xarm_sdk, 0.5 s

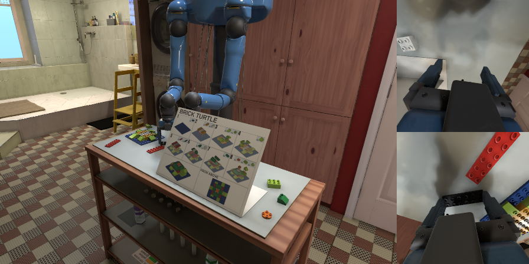R 447 59 28, 0 0 -100, 65 -76 0, 91. L 460 241 64, 0 0 -100, -100 9 0, 94. Base. Camera 1271 968 554, -71 -60 -36, -65 76 0
right.set_servo_cartesian([447.3, 58.9, 27.5, -179.9, 0.1, 40.3])
right.set_gripper_position(819)
left.set_servo_cartesian([459.9, 241.1, 64.4, -179.8, 0.1, -95.1])
left.set_gripper_position(848)
base.move(0.0, 0.0, 0.0)

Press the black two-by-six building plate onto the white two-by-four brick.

right.set_servo_cartesian([447.6, 56.8, 38.0, -179.9, 0.1, 40.6])
right.set_gripper_position(696)
left.set_servo_cartesian([459.9, 241.0, 64.4, -179.8, 0.1, -95.1])
base.move(0.0, 0.1, 0.0)
